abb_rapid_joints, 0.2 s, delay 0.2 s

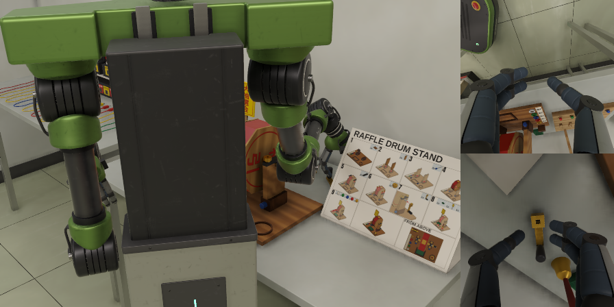R joints 26 28 73 -36 -83 -117, 579 -533 72, 0 0 -100, 1 100 0, 36, tips 0 -27 146, 12 26 147, -12 26 147. L joints 9 -11 126 5 -66 -164, 478 235 105, 19 -23 -96, 94 32 11, 29, tips 0 24 145, 12 -22 146, -12 -23 146. Torso joints 638. Base. Camera -967 10 905, 90 -10 -43, -13 -99 -3
T_ROB_R: MoveAbsJ [25.8,28.1,73.1,-35.9,-83.0,-116.9], vmax, fine, tool0;
T_ROB_R: g_MoveTo 36.1;
T_ROB_R: Set_thumb [0.0,-27.3,145.6];
T_ROB_R: Set_index [11.5,26.0,146.8];
T_ROB_R: Set_middle [-11.5,25.6,147.0];
T_ROB_L: MoveAbsJ [8.6,-11.3,125.7,5.0,-66.1,-164.5], vmax, fine, tool0;
T_ROB_L: g_MoveTo 28.9;
T_ROB_L: Set_thumb [0.0,23.7,145.3];
T_ROB_L: Set_index [11.5,-22.1,146.2];
T_ROB_L: Set_middle [-11.5,-22.6,146.4];
Set_torso [637.7];
Set_base [0.0,0.0,0.0];

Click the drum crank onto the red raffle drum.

T_ROB_R: MoveAbsJ [25.7,28.0,72.1,-36.0,-82.2,-116.2], vmax, fine, tool0;
T_ROB_R: g_MoveTo 35.8;
T_ROB_R: Set_thumb [0.0,-27.4,145.8];
T_ROB_R: Set_index [11.5,25.9,146.5];
T_ROB_R: Set_middle [-11.5,26.1,147.1];
T_ROB_L: MoveAbsJ [8.6,-11.3,125.7,5.1,-66.1,-164.5], vmax, fine, tool0;
T_ROB_L: g_MoveTo 28.6;
T_ROB_L: Set_thumb [0.0,23.8,145.3];
T_ROB_L: Set_index [11.5,-21.7,146.0];
T_ROB_L: Set_middle [-11.5,-22.7,146.3];
Set_base [0.0,-0.1,0.0];
